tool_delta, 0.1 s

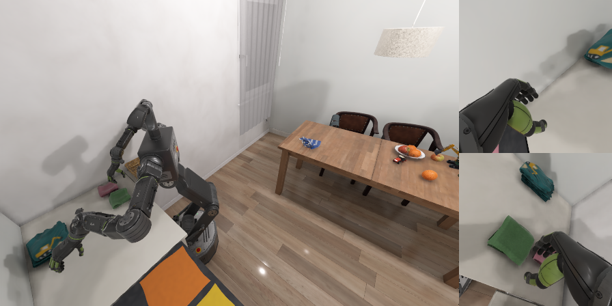R -866 891 951, 12 99 12, -69 17 -70, 49, tips 15 15 124, 21 79 125, 4 79 125, -13 79 122, -28 81 109. L -742 812 356, -11 99 -9, 74 14 66, 51, tips 15 -14 124, 21 -80 125, 4 -80 125, -13 -80 122, -28 -82 110. Base. Camera 1774, -2 58 81, 100 4 0

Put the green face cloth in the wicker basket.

R526542506496500502499t500500500i500501500m500499500r500501500l500500500 L500500500500500500501t500500500i500500500m500500500r500500500l500501500 B500500500
